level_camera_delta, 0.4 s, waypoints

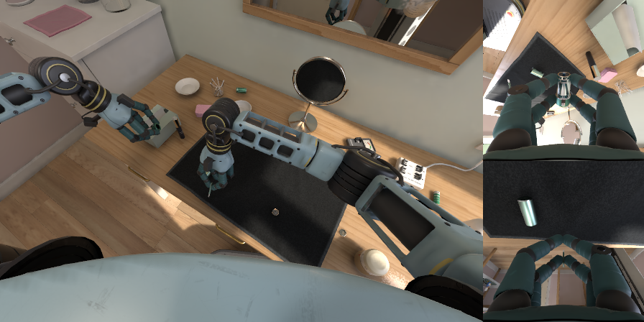R -77 533 235, -16 95 -27, 87 0 -50, 0, tips 19 -7 131, 19 6 130, -19 8 131, -19 -8 131. L -260 444 357, 42 90 14, -23 -5 97, 14, tips 19 15 130, 19 -15 130, -19 -17 130, -19 16 130. Base. Head 6 60. Camera 617, 0 87 49, 100 0 0

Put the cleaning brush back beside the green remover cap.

R500531500500501500500t500502499i500497499m500495499r500505499 L490498503494487500486t500485494i500527486m500529485r500468480 B500500500
